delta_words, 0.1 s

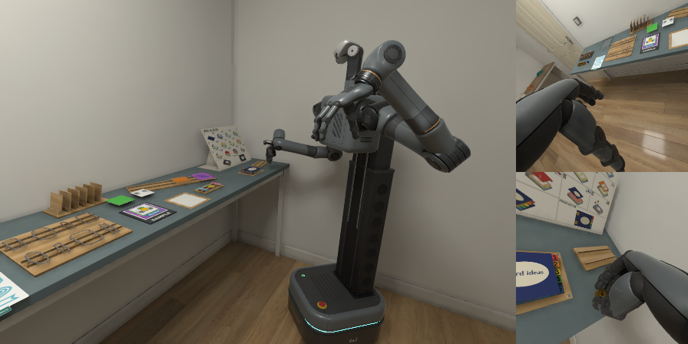R 91 388 1689, -3 100 9, -23 -9 97, 12, tips 17 34 122, 25 61 124, 6 63 124, -14 43 56. L 214 82 691, 0 100 0, 97 0 25, 96, tips 17 13 122, 29 -106 123, 6 -107 125, -18 -107 121. Base. Camera 1257, 1 27 96, 100 -3 0

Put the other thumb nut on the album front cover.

R left 8 down 3 near 37 tipaway 7 ccw 5 tipleft 1 close 12t504524490i499489496m500487494r500501500 L near 1
